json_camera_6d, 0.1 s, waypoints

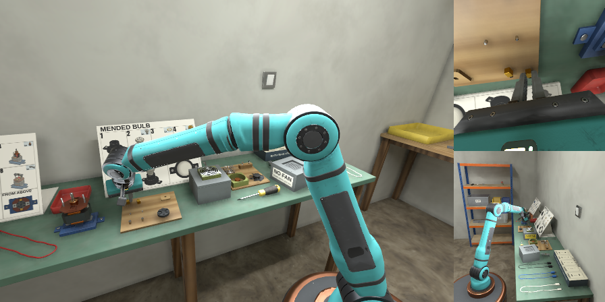R -382 185 804, -25 66 71, -87 17 -46, 11. Camera 521, 2 -92 -39
{"arm": {"position": [-0.382, 0.185, 0.804], "rotation": [0.429, 0.728, -0.535, -0.869, 0.171, -0.464], "gripper": 0.011}}

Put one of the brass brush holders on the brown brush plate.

{"arm": {"position": [-0.382, 0.185, 0.803], "rotation": [0.430, 0.727, -0.536, -0.869, 0.172, -0.464], "gripper": 0.000}}
